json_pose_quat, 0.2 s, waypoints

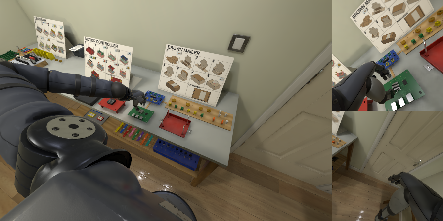R 357 -452 331, 0 0 -100, 100 0 0, 96, tips 15 -12 123, 21 106 124, 4 106 125, -13 107 122, -28 104 102. L 402 470 69, 0 0 -100, -97 -23 0, 33, tips 15 -23 124, 24 -71 125, 6 -71 125, -10 -40 66, -22 -39 59. Base. Head 38 50. Camera 110 48 621, 50 40 -77, 62 -78 0
{"right": {"position": [0.357, -0.452, 0.331], "rotation": [0.000, -0.707, -0.707, 0.000], "gripper": 0.096, "thumb": [0.015, -0.012, 0.123], "index": [0.021, 0.106, 0.124], "middle": [0.004, 0.106, 0.125], "ring": [-0.013, 0.107, 0.122], "little": [-0.028, 0.104, 0.102]}, "left": {"position": [0.402, 0.470, 0.069], "rotation": [0.000, 0.784, -0.621, -0.001], "gripper": 0.033, "thumb": [0.015, -0.023, 0.124], "index": [0.024, -0.071, 0.125], "middle": [0.006, -0.071, 0.125], "ring": [-0.010, -0.040, 0.066], "little": [-0.022, -0.039, 0.059]}, "base": [0.000, 0.000, 0.000], "head": [0.670, 0.880]}

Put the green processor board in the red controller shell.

{"left": {"position": [0.402, 0.470, 0.061], "middle": [0.006, -0.070, 0.125]}, "head": [0.667, 0.880]}
